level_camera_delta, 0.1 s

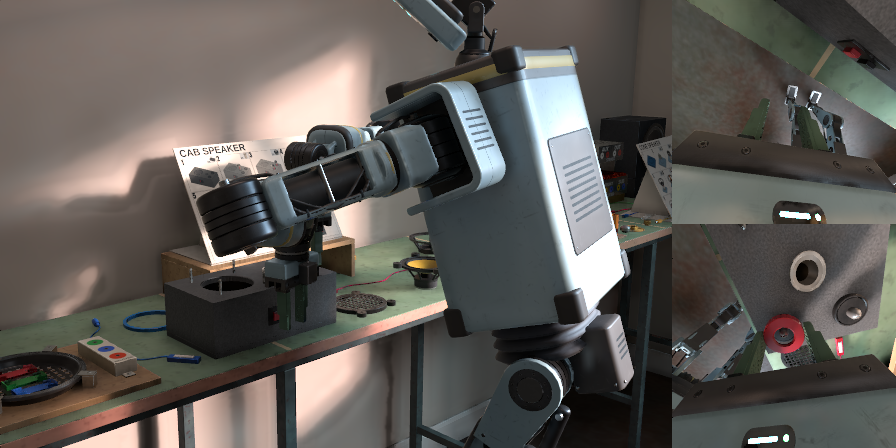R -63 430 1626, 0 100 -1, -62 0 79, 52. L -83 494 1412, 0 100 0, 52 0 85, 41. Base. Camera 576, 0 22 98, 100 0 0

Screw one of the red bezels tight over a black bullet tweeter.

R500502500500501499491 L500500500 B500500500
